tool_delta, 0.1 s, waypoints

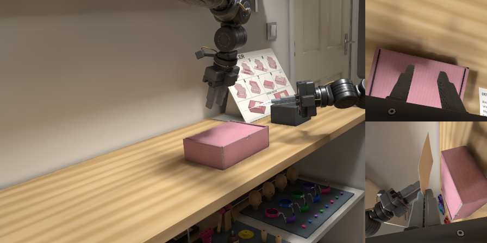R 278 251 1100, -99 7 13, 7 100 -1, 0. L 79 224 1062, -26 93 27, 71 0 70, 39. Base. Camera 384, -2 25 97, 100 9 0

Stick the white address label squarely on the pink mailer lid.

R441501560500503500501 L499499500 B500500500
